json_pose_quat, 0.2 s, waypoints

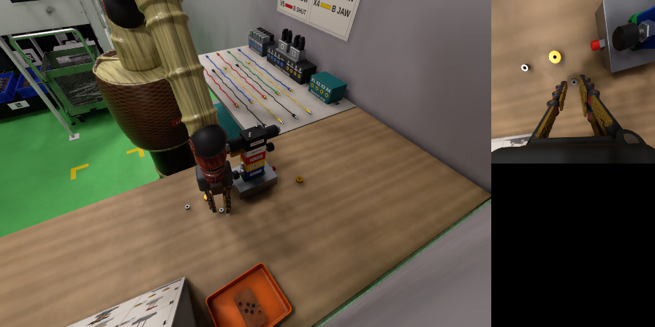R 613 -119 40, 1 0 -100, 50 87 0, 26. Base. Camera 937 -314 650, -48 46 -74, 69 72 0
{"arm": {"position": [0.613, -0.119, 0.040], "rotation": [0.005, 0.259, 0.966, 0.001], "gripper": 0.026}, "base": [0.000, 0.000, 0.000]}

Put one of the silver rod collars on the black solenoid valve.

{"arm": {"position": [0.614, -0.117, 0.027], "rotation": [0.004, 0.259, 0.966, 0.001], "gripper": 0.009}}
